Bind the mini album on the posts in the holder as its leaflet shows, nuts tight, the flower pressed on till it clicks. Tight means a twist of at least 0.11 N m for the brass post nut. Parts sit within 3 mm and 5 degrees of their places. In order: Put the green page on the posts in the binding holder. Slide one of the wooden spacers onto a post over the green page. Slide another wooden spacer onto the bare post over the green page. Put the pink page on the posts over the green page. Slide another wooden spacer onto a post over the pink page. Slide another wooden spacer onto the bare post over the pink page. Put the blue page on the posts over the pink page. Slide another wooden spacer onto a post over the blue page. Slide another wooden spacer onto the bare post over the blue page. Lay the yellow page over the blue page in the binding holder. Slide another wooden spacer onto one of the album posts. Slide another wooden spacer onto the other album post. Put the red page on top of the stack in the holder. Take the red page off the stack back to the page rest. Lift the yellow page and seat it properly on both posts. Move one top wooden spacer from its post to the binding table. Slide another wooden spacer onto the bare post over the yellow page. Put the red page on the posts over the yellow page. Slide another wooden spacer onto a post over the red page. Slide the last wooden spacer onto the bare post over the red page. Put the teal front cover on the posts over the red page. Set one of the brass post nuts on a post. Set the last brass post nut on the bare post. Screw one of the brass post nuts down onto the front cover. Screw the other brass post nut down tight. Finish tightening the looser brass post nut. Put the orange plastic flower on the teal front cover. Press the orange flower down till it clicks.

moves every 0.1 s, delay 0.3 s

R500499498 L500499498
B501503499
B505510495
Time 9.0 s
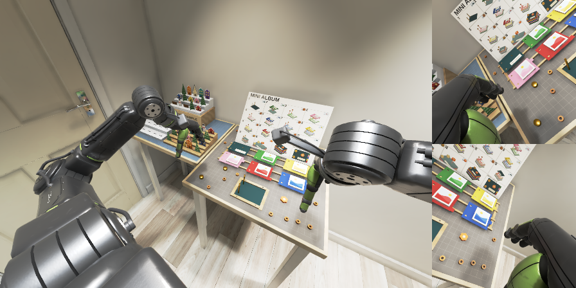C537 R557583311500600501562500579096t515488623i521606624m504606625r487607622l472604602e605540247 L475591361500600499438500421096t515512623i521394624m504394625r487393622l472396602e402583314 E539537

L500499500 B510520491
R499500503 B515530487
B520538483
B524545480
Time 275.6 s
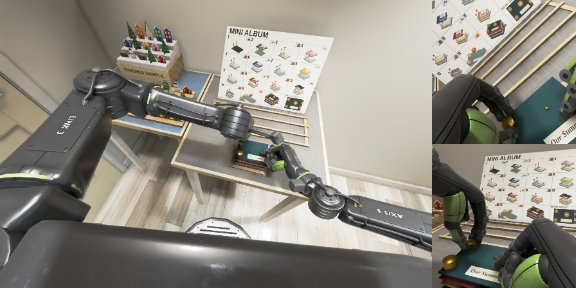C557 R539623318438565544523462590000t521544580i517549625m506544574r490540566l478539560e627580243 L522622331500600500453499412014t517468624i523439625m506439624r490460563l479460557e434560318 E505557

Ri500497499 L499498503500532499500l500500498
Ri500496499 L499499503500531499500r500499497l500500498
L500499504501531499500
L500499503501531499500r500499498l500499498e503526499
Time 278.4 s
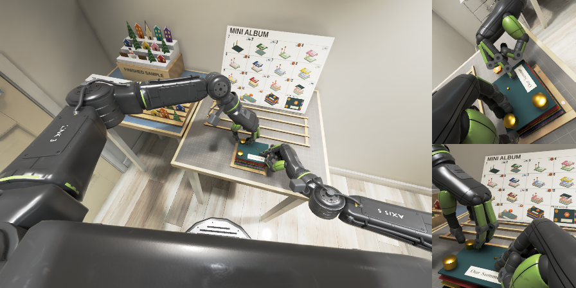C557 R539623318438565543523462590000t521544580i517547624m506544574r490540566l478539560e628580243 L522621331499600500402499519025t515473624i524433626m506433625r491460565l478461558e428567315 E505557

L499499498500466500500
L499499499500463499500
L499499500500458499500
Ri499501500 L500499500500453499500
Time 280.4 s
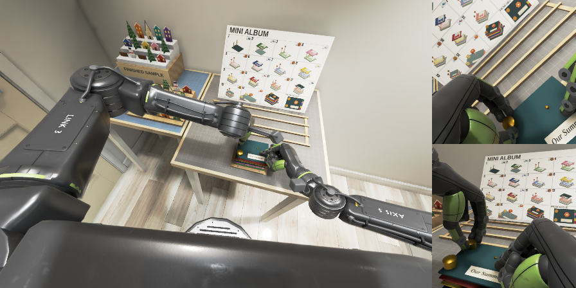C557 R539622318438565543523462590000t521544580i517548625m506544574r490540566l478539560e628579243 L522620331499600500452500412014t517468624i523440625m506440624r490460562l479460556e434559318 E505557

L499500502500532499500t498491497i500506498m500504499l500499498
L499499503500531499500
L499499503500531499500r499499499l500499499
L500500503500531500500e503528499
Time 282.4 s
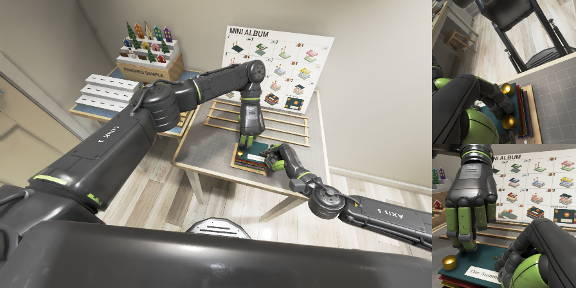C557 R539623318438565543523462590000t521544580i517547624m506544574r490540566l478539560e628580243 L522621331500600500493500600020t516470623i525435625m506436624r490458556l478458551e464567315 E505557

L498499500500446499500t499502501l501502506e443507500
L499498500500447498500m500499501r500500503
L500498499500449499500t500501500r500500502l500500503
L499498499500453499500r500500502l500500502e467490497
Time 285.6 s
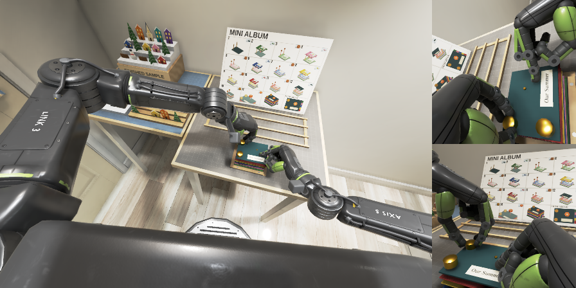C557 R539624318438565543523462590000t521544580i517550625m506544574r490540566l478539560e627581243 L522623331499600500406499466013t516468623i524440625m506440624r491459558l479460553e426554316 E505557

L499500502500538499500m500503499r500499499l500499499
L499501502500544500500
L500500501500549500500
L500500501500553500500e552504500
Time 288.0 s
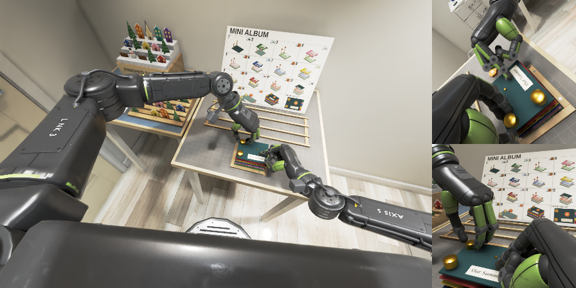C557 R539623318438565543523462590000t521544580i517550625m506544574r490540566l478539560e628580243 L522621332499600500404499528021t515471623i523434626m506435625r490457556l478458551e432562317 E505557

L499499498500471499500r500501505l500502504e504470500
L499499498500472499500r500500503l501501506
L499499498499473500500r500500502
L499499499499471500500r500500502l501501504
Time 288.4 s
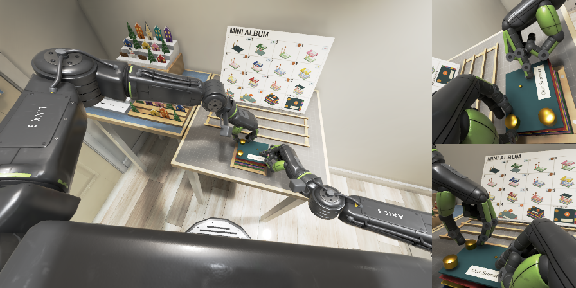C557 R539623318438565543523462590000t521544580i517550625m506544574r490540566l478539560e628580243 L522621332499600500402499480024t515472624i524433625m506434625r490460560l478460554e427550317 E505557

L499499500500463500500r500500502l500500502e511510502
L500499500501455500500r500500502l500500501
L500499499500450500500r500500502
L500497500500447500500r500500502e541510504
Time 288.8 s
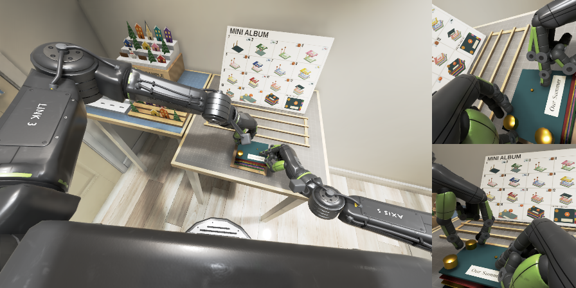C557 R539623318438565543523462590000t521544580i517550625m506544574r490540566l478539560e628580243 L522622331499600499416499446025t515473624i524433625m506433625r490460563l479461558e429548317 E505557

L499499499500445500500
L499500499500445500500t500496500i500504500m500503500
L499501498500445501500t500495500i500505500m500504500
Ri499505501 L499500498500448502500t500499500i500505500m500504500e542528490
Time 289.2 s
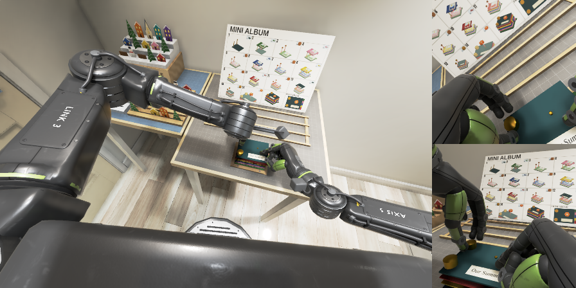C557 R539622318438565543523462590000t521544580i517551625m506544574r490540566l478539560e628580243 L522620331500600500484500401025t515473624i524433625m506433625r490460566l479461559e441552319 E505557

L499500499500482501500t500498499i500501499m500499500
L498501500500526501500t501494498i499501499m500500499r500500499l500500499e483489504
L497500500500549501500t501489498i499504499m500503499r500500497l500500497
L497499500499555500500t501487497i499505499m500505499l501500497
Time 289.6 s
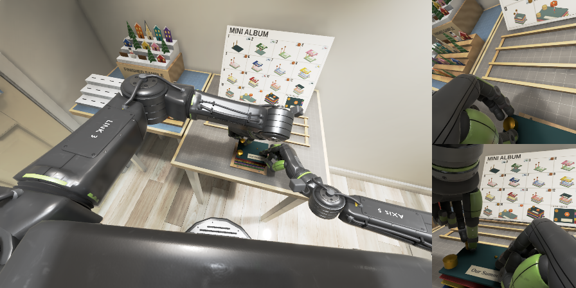C557 R539623318438565543523462590000t521544580i517551625m506544574r490540566l478539560e627580243 L522621331500600500555500416018t515471625i524438625m506437625r490460566l479461559e459563317 E505557

L497500501499555500500m500504499r500500497
L498499502500555500500r500500497l501499498
L498500502501553500500t498489497l501499498e460489497
L498500502500550500500i499504499r500500497l500500498
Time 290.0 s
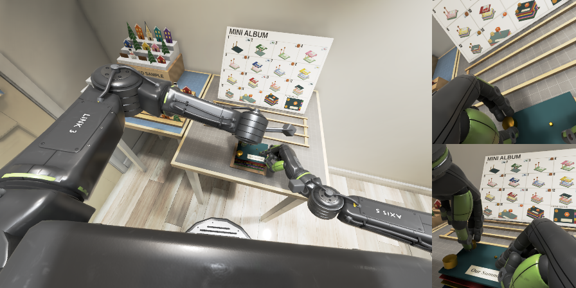C557 R539624318438565543523462590000t521544580i517551625m506544574r490540566l478539560e627580243 L522622331500600500498500400014t517468624i523440625m506439624r490460564l479461557e446559319 E505557

Ri499504500 L498500502500544500500l500500498
Re500501500 L499499502500536499500t497490497r500499497l500500498e490486498
L499500503500531499500i500506498l500499498
L499500503500529499500
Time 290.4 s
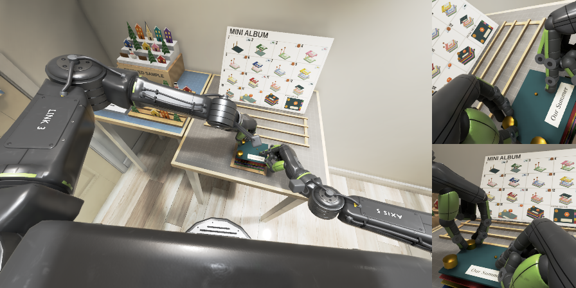C557 R539624318438565543523462590000t521544580i517551625m506544574r490540566l478539560e628580243 L522622331498600500421498438013t518467624i523439625m506439624r490460560l479460554e430553318 E505557

L499500503500528499500r499499498l500499499
Ri499503500 L499500504500529499500e499526500
L500500503500530500500e501540499
L499500503500531500500m500501500r500498499l500499499e509539499
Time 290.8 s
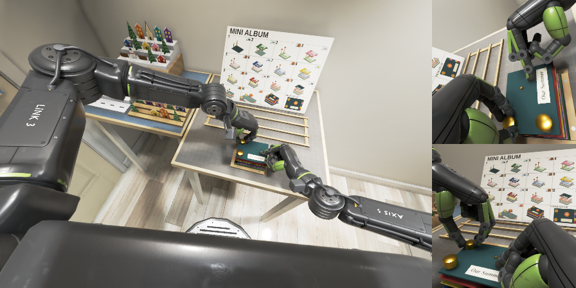C557 R539623318438565543523462590000t521544580i517551625m506544574r490540566l478539560e628580243 L522621331499600500402499481013t518467624i524440625m506439624r490459558l479459552e428549317 E505557

L500501502500536499500
L500501502500542499500
L500501501500548500500
L501501501499552500500t496493498i498507498
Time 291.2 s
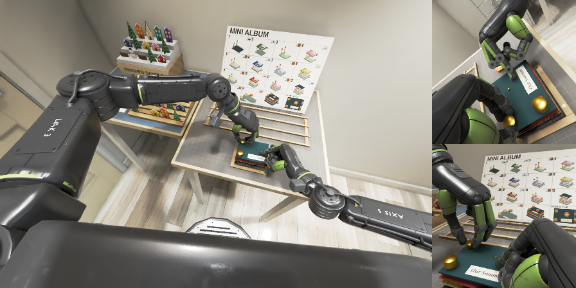C557 R539623318438565543523462590000t521544580i517551625m506544574r490540566l478539560e628580243 L522621331499600500404499527012t518466624i525439625m506439624r490457556l478458551e429562317 E505557

L501501500499555500500
L500501499500555500500e563492494
L500500499500541500500
L500500499499519500500
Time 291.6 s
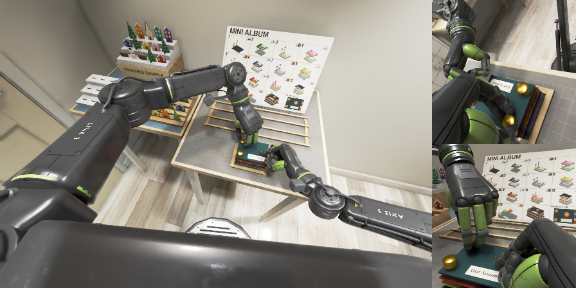C557 R539623318438565543523462590000t521544580i517550625m506544574r490540566l478539560e628580243 L522621331499600500439499579012t518466624i525438625m506439624r490457556l478458551e446567317 E505557

hold
hold
Lt498495498i499505498
Lt500498500i500501500m500501500
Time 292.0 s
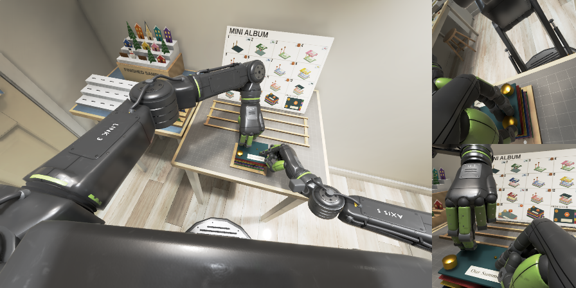C557 R539623318438565543523462590000t521544580i517550625m506544574r490540566l478539560e627580243 L522621331499600500492500600012t517466624i524439625m506439624r490457556l478458551e464565315 E505557

Lt500501500i500498500m500499500
Lt500503500i500496500m500496500
Lt499506500i500495500m500494500
Ri499505501 Lt498508500i500493500m500492501r500501502l500500503
Li500496500m500496501r500502506l500501504
Lr500502504l501503506
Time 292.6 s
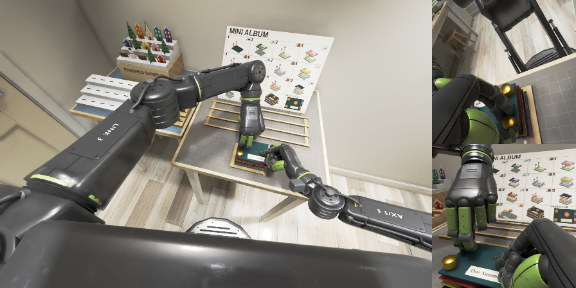C557 R539623318438565543523462590000t521544580i517550625m506544574r490540566l478539560e627580243 L522621331499600500492500600016t518468624i524437625m506437624r490457556l478458551e464565315 E505557

Lt499501500r500502506l500501503
Lr500501505
L499497499t499501500i500499500m500499500l500500502
L499490499r500500502
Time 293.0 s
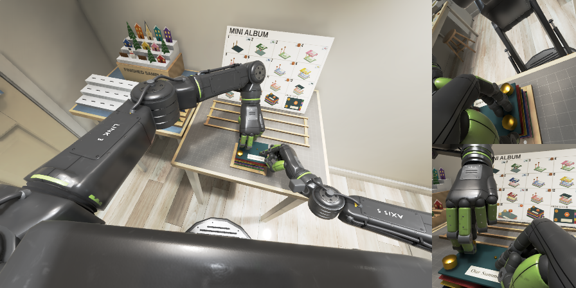C557 R539623318438565543523462590000t521544580i517550625m506544574r490540566l478539560e627580243 L522621331499600500492500600030t516476624i524431625m506431625r490459560l478459555e464565315 E505557

L499484499500498500500r500500501
L498487495500493500500l501500501
L497492492500487500500
L496496490500484499500l501501501
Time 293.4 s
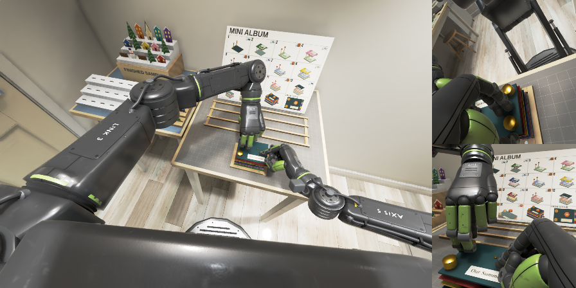C557 R539623318438565543523462590000t521544580i517550625m506544574r490540566l478539560e627580243 L522620331500600500492500600031t515476624i524430625m506430625r490460565l478460558e464564315 E505557

L496498488500482499500l500501501e470502504
L496499488500482500500e472499503
L496499489500482500500
L496499488500482500500
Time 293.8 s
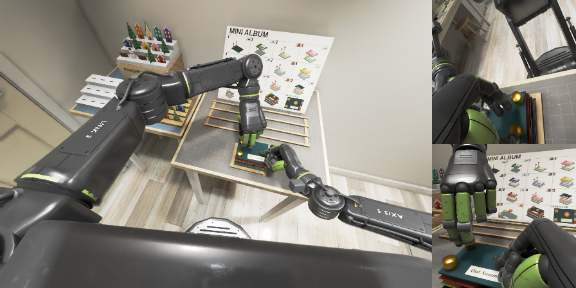C557 R539623318438565543523462590000t521544580i517550625m506544574r490540566l478539560e627580243 L522616328500600500476500597032t515477624i524430625m506430625r490460566l479460559e455564317 E505557

L495499488500482499500
L496499488500482499500
L496499489499484499500
L497499492500488500500
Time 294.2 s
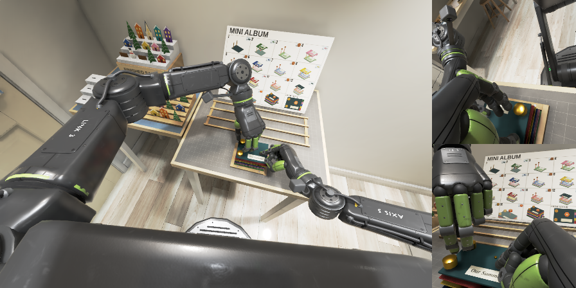C557 R539623318438565543523462590000t521544580i517550625m506544574r490540566l478539560e628580243 L521616323499600500450499586032t515477624i524430625m506430625r490460566l478461559e443564318 E505557

L498499495500492500500
hold
hold
hold
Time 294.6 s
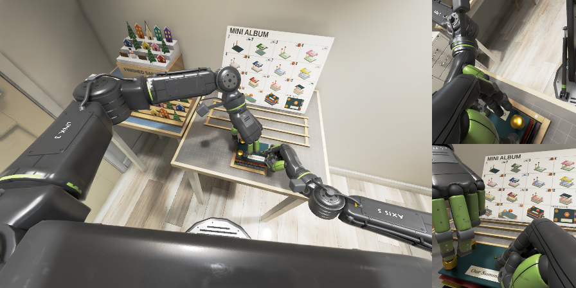C557 R539623318438565543523462590000t521544580i517550625m506544574r490540566l478539560e628580243 L519616319500600500432500573032t515477624i524430625m506430625r490460566l478461559e434565317 E505557

hold
hold
L498499500
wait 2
L499500499t500499500m500501500
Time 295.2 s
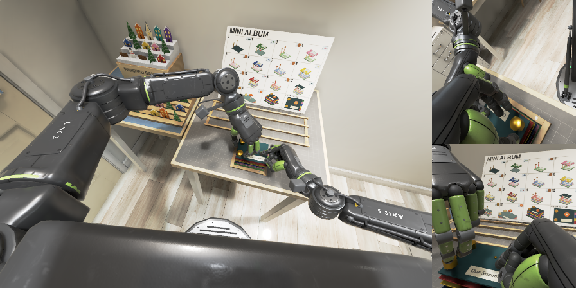C557 R539623318438565543523462590000t521544580i517550625m506544574r490540566l478539560e628580243 L519616318500600500429500570032t515477624i524430625m506430625r490460566l478461559e433565317 E505557

L499504499t500497500i500501500
L499508499t501493499i499503500m500503499r500500498l501500498
L499509499500499499500t500498500i500501500m500501500r500499500l501500500e498503499
L499509499500496499500t500501500m500499500r500500501e496502499
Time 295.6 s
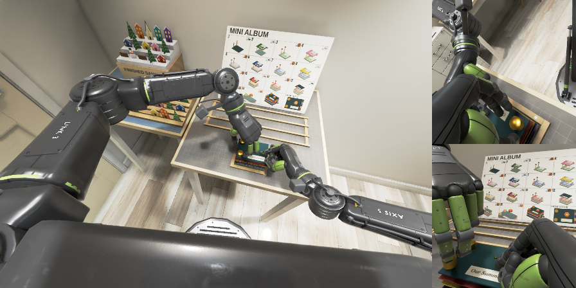C557 R539623318438565543523462590000t521544580i517550625m506544574r490540566l478539560e628580243 L519616318500600500429500570032t515476624i524430625m506430625r490460566l478461559e433565317 E505557

L498505500501479500500t500498500i500501500m500501500r500500501e484497498
L498501500501462500500t500500501e472492496
L498498499500459499500t500497500
L499498499499462499500t500501500i500499500m500499500
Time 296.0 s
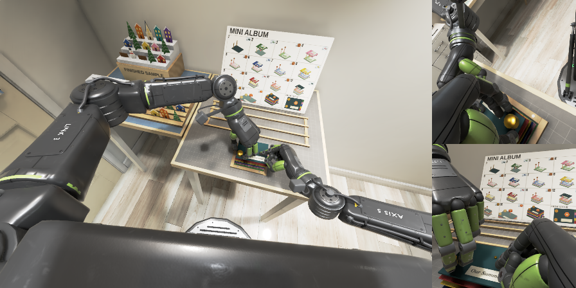C557 R539623318438565543523462590000t521544580i517550625m506544574r490540566l478539560e628580243 L519620318500600500424500565027t515473624i524431625m506431625r490460566l479461559e432566316 E505557

L499498499499464499500i500501500m500500501
L499498498500465500500i500501500e490507496
L499499498500464500500e494531493
L499500500500460500500e501548490
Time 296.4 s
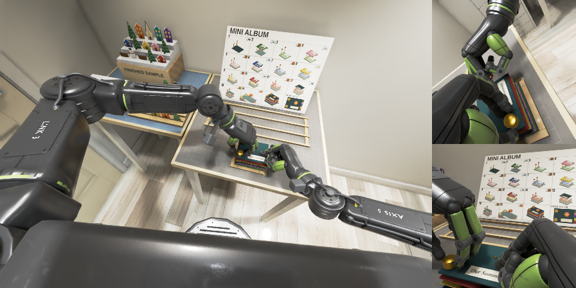C557 R539623318438565543523462590000t521544580i517551625m506544574r490540566l478539560e628580243 L519621319500600500401500510025t515472624i524432625m506432625r490460566l479461559e422562315 E505557

L498500500500455500500
L498499500500451500500t500496500i500504500m500506499
L499499500501450500500
L500499500501474500500t500496500i500504500m500505500
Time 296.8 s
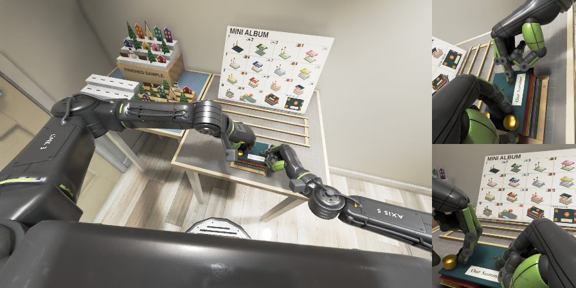C557 R539623318438565543523462590000t521544580i517550625m506544574r490540566l478539560e628580243 L519621318500600500407500462025t515473624i524433625m506433626r490460566l479461559e419573312 E505557

L500500499500516501500t499500500i500499500m500499500
L498500500500544501500t500495499i500501500m500501500r500500499l500500499
L498500500500553501500t501491497i500503499m500503498r500500497l500500497e474470503
L499499500500550500500t501489497i499505499m500505498e486454508
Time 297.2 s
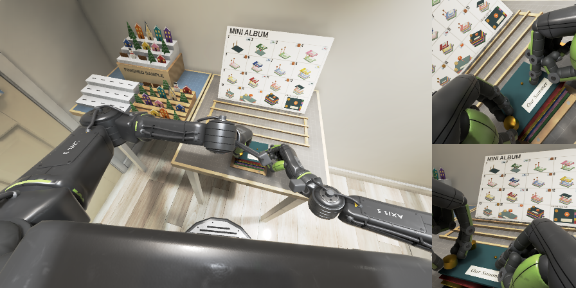C557 R539623318438565543523462590000t521544580i517551625m506544574r490540566l478539560e627580243 L519620318501600500441500419017t515470624i524438625m506439625r490460566l479461559e428581312 E505557

L500498501500543499500i499507498r500500497l501500497e498454509
L500498502500538499500r500500497
L500498501500537500500r500500497l501499498e510494504
L500498500500538500500r500500497l500500498
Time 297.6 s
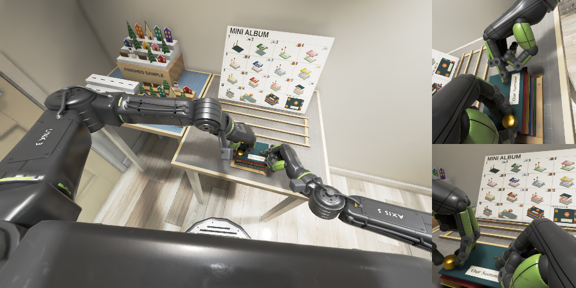C557 R539623318438565543523462590000t521544580i517551625m506544574r490540566l478539560e628580243 L519621318499600500404499472014t515467623i524437625m506440624r490460564l479461557e419568313 E505557

L500499500499539499500r500500497l500500498
Ri499504500 L500499500499544500500
L500499499500550500500i499508498r500499498l500499498e542507506
L499499498500554500500
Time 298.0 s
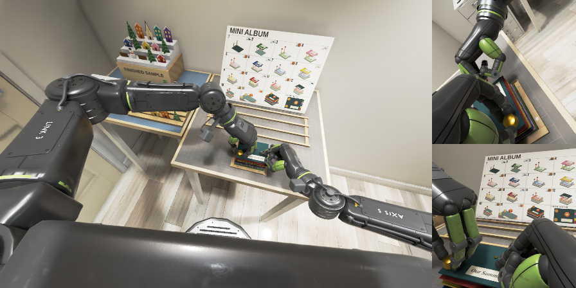C557 R539623318438565543523462590000t521544580i517551625m506544574r490540566l478539560e628580243 L519620318499600501404499529013t516467623i524437625m506441624r490460560l479460554e423563315 E505557

L499499498500555501500
L499499498500555501500t500493498r499499499l500499499e553494499
L498499498500555501500i498507498
L498499498500555501500t500497499i499503499m500501500
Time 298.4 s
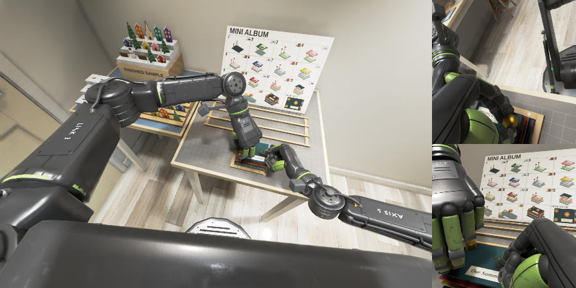C557 R539623318438565543523462590000t521544580i517550625m506544574r490540566l478539560e628580243 L519621318501600501458499591013t515466623i524437625m506440624r491459558l479460552e439567317 E505557

L498499499500554500500t501500500i500499500m500499500r501501501l500501501e540491492
L498499499500525500500t501502500i501497500m500497500
L498499500500481501500t501503500i501496500m500496500
L498499500500454500500e469505507
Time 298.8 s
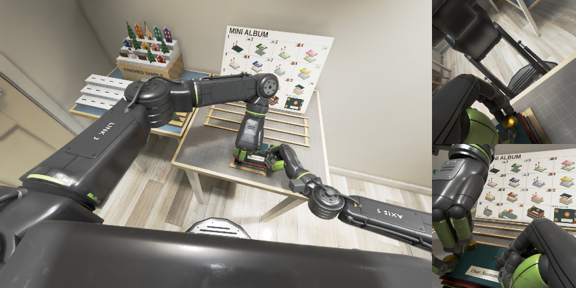C557 R539623318438565543523462590000t521544580i517550625m506544574r490540566l478539560e627580243 L519621318501600500539500592014t514468624i524437625m506440624r490459557l478459551e461565316 E505557

L499499500500446500500i500498500
L500499500500444499500m500499500r500500501l501500501
L500499500500444499500m500499500r500500502e448505502
L499498500500444499500t500501500r499500503l500500502
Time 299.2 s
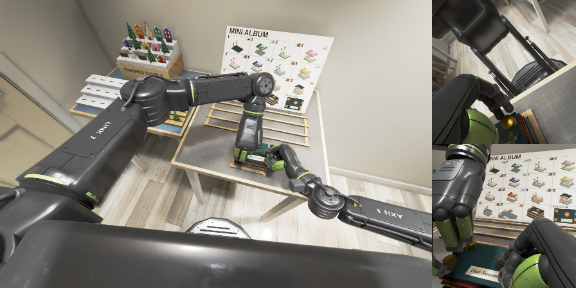C557 R539623318438565543523462590000t521544580i517550625m506544574r490540566l478539560e627580243 L519621318500600501510499600021t515471624i525433625m506436624r491460558l478460552e458564316 E505557

L499498500500444499500t500502501m500499501r499500503
L499498499499449498500i499500500m500499501r499500504l500501502e457492495
L500498499500455498500r500499503l500500502e467482496
L500498499500459498500r500500502l500500502e476478497
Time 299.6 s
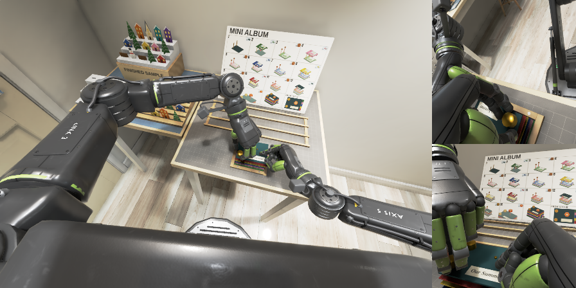C557 R539623318438565543523462590000t521544580i517550625m506544574r490540566l478539560e628580243 L519621319498600501432498574022t515471624i524433625m506435624r490460560l479460554e437566317 E505557

L499498498500463498500r500500502l500500502
L499498497500466499500r500500502e490493498
L499498498499466499500m501499500l500500502e492515496
L499500498499462500500r500500501e495540493
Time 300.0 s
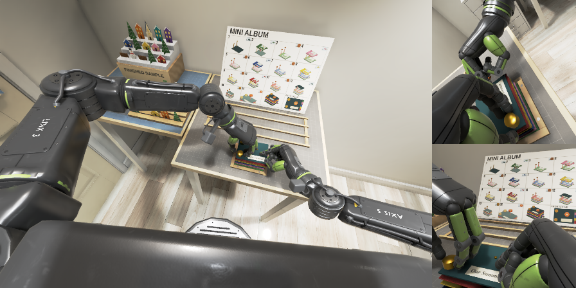C557 R539623318438565543523462590000t521544580i517550625m506544574r490540566l478539560e628580243 L519621319499600501402499522025t515473625i524433625m506434625r490459564l478460556e423560315 E505557

L499499500500455500500e506554491
L499499500501449499500t500494500i500505500m500505500l501501501e519548493
L499499500501446500500
L500498500501466500500i500505500m500505500
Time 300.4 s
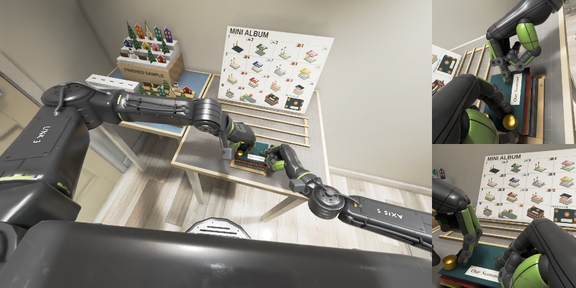C557 R539623318438565543523462590000t521544580i517550625m506544574r490540566l478539560e628580243 L519621318499600499408499461025t515473625i523433625m507433625r490460566l478460558e419566313 E505557

L500499499501510500500t501497499i500501500m500501500
L499500500500541501500t502492497i500502499m500502498r500500498l500499499
L498500501500550501500t502490497i500502499r500500497l501500497e474472502
L500499501500548500500t500491497i499504498m499502498l501500497e484462506
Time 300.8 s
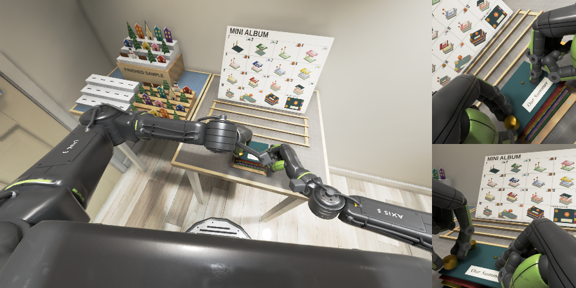C557 R539623318438565543523462590000t521544580i517551625m506544574r490540566l478539560e627580243 L519620318500600500442500418017t514470625i524438626m507438625r490460566l479461559e428581312 E505557

L501499500500543499500i499506498m499502499r500500497l501500497e495456508
L500498501500539499500t499491497i499507498m500503499r500500497
L500498501500537500500t500491498r500500497l500500498
L500499501499538500500m500502500r500500497l500500498e514501504
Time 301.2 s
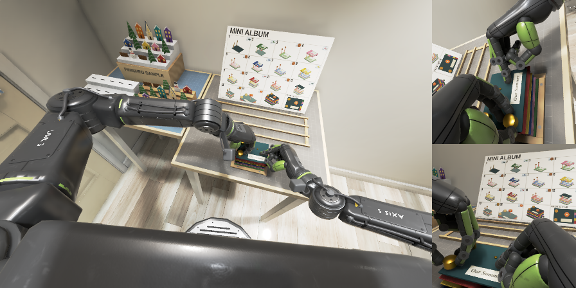C557 R539623318438565543523462590000t521544580i517550625m506544574r490540566l478539560e628580243 L519621318499600500403499476014t515467624i524437625m506440624r490460563l479461556e420569312 E505557

L500499500499540499500l500500498
L500499499500543499500r500499497l500499498
L500499499500549500500e537508505
L500499499500553501500
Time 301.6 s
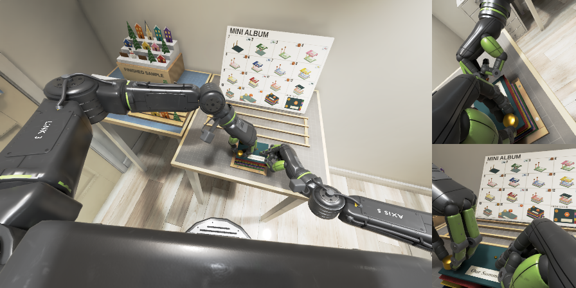C557 R539623318438565543523462590000t521544580i517550625m506544574r490540566l478539560e628580243 L519621318499600501403499526013t515466624i524437625m506440624r490460560l479461554e423562315 E505557

L499499498500555501500r499499499l500499499
L499499498500555500500e554496500
L498499498500555500500
L498499498501554501500t501496499i499504499m500501499e548491494
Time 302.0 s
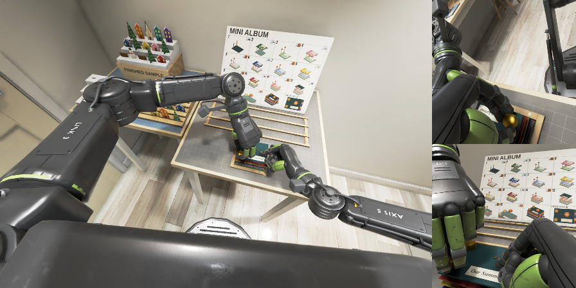C557 R539623318438565543523462590000t521544580i517550625m506544574r490540566l478539560e628580242 L519621318500600501454500589013t514466624i524436625m506440624r490459557l479460552e438566317 E505557

L498499498501554501500t500499500i500501500m500501500
L497499499500544501500t501501500i500497500m500498500
L498499499500522501500t501503500i500495500m500496500
L498499500500506500500m500496500
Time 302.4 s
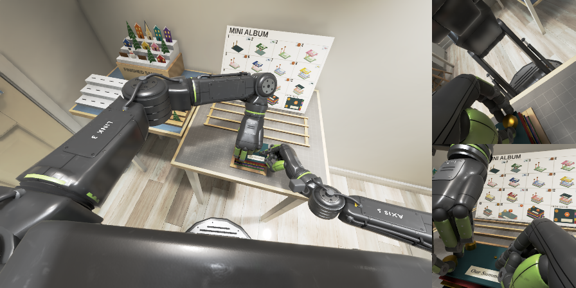C557 R539623318438565543523462590000t521544580i517550625m506544574r490540566l478539560e627580243 L519620318501600500525500597013t513467624i524437625m506440624r490459557l478459551e460564316 E505557

Li500499500
hold
L500499499500489500500e497499501
L501499500500468500500
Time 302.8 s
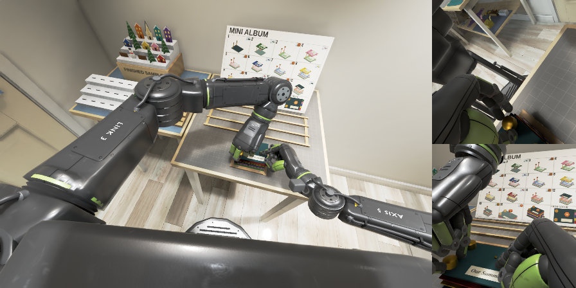C557 R539623318438565543523462590000t521544580i517550625m506544574r490540566l478539560e627580243 L519620318500600500562500579021t514470624i524432625m506436624r490459557l478459551e467562315 E505557

L500500501501452500500t500502500m500499500r500500503l500500502e469506507
L499500500500446499500m500498501r500501504l500501503
L498498500500445499500t501502500l501503504e450506506
L498498500500444499500r500501505l501501505
